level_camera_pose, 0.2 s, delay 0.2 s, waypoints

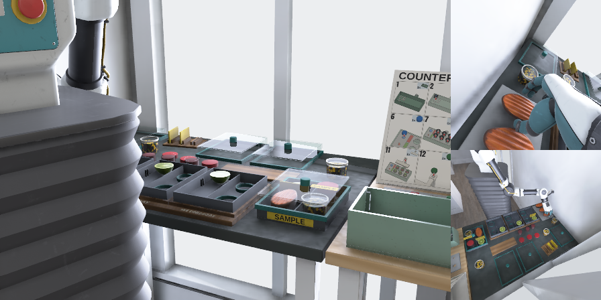R -444 392 1372, -14 99 7, 46 0 89, 56, tips 15 11 124, 23 82 125, 6 82 125, -10 41 66, -22 39 59. Base. Camera 439, -1 28 96, 100 2 0
R389598593486599507546500589056t500500500i500500500m500500500r500500500l500500500 B500500500

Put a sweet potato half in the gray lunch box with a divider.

R389599593487599507546500589048t500506500i500495500m500495500r500500499
